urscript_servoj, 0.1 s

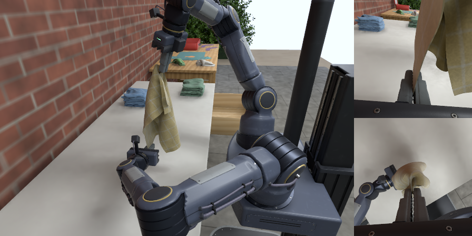R joints -24 31 48 70 -51 107 86, 407 9 1260, 31 -15 -94, -43 -90 0, 2. L joints 40 76 53 95 8 37 -110, 485 -19 923, -1 -98 -20, -100 1 1, 2. Torso joints 530. Base. Camera 214 729 1457, 19 -87 -46, -98 -19 -3
servoj([-0.4208, 0.5377, 0.8341, 1.2165, -0.8924, 1.8617, 1.5069]) # right
rq_move(250) # right
servoj([0.7061, 1.3292, 0.9276, 1.6564, 0.1388, 0.6542, -1.9273]) # left
rq_move(251) # left
set_torso([0.530])
set_base([0.000, 0.000, 0.0000])

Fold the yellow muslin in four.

servoj([-0.4109, 0.5317, 0.8393, 1.2266, -0.8897, 1.8527, 1.4908]) # right
rq_move(247) # right
servoj([0.7091, 1.3168, 0.9264, 1.6627, 0.1370, 0.6543, -1.9246]) # left
rq_move(248) # left
